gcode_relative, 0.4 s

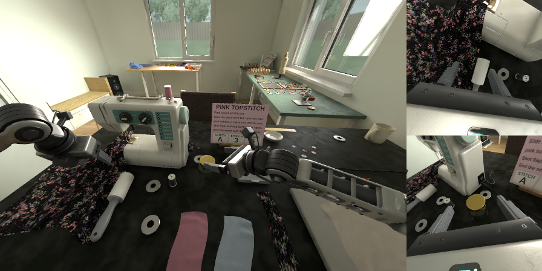R 485 -8 141, 55 69 -47, 78 -62 0, 100. L 406 389 161, 42 9 -90, 21 -98 0, 68. Base. Head 6 34. Camera 128 9 478, 82 8 -57, 10 -99 0

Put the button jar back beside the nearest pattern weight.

T1 G91 G1 X-0.6 Y-0.4 Z5.6
